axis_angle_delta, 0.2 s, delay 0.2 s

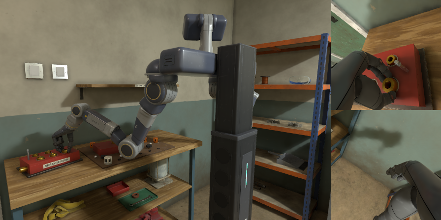R 231 -663 114, 0 0 -100, 100 0 0, 96, tips 15 -12 123, 21 106 124, 4 106 125, -13 107 122, -28 104 102. L 554 447 70, 0 0 -100, -80 -60 0, 24, tips 15 -26 124, 24 -65 125, 6 -65 126, -10 -43 56, -22 -42 50. Base. Camera -487 698 398, 74 -66 -13, -67 -74 0

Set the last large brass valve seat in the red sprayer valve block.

right position: 0.0 0.0 0.0; rotation: -0.74 -0.68 0.04 0.1
left position: -0.1 -0.3 2.3; rotation: 0.05 0.08 -1.00 0.8; gripper: 3.3; thumb: 0.0 0.5 0.0; index: 0.0 -0.5 0.0; middle: 0.0 -0.5 0.0; ring: 0.0 0.0 0.0; little: 0.1 0.1 0.0
base: 0.0 0.0 0.0
